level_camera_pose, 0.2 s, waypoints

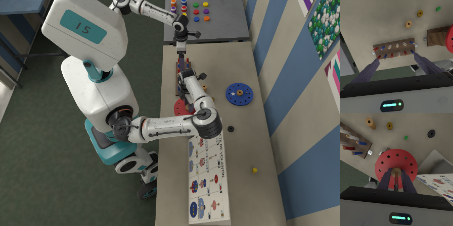R 10 1072 635, 1 100 1, 41 1 -91, 35. L -15 1039 924, 0 100 0, -5 0 -100, 128. Base. Camera 1226, -7 87 49, 100 8 0
R502768409501600501541501409035 L496760481500600500495500400128 B500500500

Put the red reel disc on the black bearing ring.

R502768409501600501541501409048
